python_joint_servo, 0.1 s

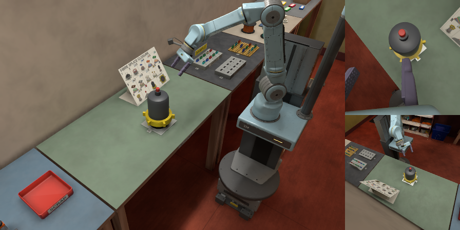R joints 49 9 -13 109 35 38 107, 365 -418 351, 57 -34 -75, -51 -86 0, 72. Torso joints 517. Camera 1303 264 1040, -61 -45 -66, -60 80 0
arm.servo_j([0.858, 0.160, -0.234, 1.907, 0.603, 0.658, 1.871])
arm.gripper.move(0.072)
torso.move(0.517)

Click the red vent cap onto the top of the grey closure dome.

arm.servo_j([0.856, 0.150, -0.239, 1.909, 0.589, 0.667, 1.878])
